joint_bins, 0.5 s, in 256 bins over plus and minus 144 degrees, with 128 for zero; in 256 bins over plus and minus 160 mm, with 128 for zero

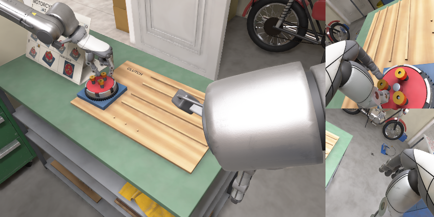R joints 81 93 -57 115 -93 75 -135, 535 -317 304, 0 0 -100, 100 0 0, 104, tips 9 -10 133, 25 112 135, 7 113 135, -11 113 131. L joints 97 85 -117 119 87 -21 10, 599 331 90, 0 0 -100, -73 68 0, 14, tips 15 -29 134, 16 -72 136, 7 -47 72, -11 -44 64. Torso joints 587. Camera 283 -391 659, 45 55 -71, 76 -65 -2

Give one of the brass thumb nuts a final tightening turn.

128 128 128 128 128 128 128 255 128 128 128 128 128 128 128 128 128 128 128 128 127 131 130 132 109 123 154 31 128 127 129 128 128 128 128 130 131 128 128 131 128
